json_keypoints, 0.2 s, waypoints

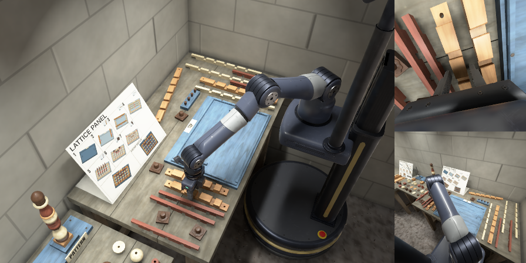R 394 544 28, 1 0 -100, -1 -100 0, 45. Base. Camera 35 1237 1227, 30 -61 -73, -90 -43 -1
{"arm": {"points": [393.1, 543.8, 147.9, 394.0, 576.7, 28.1, 393.5, 511.8, 27.8]}, "base": [0.0, 0.0, 0.000]}

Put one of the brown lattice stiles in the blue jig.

{"arm": {"points": [392.7, 544.2, 144.2, 393.7, 577.1, 24.3, 393.1, 512.2, 24.1]}, "base": [0.1, -0.2, 0.000]}
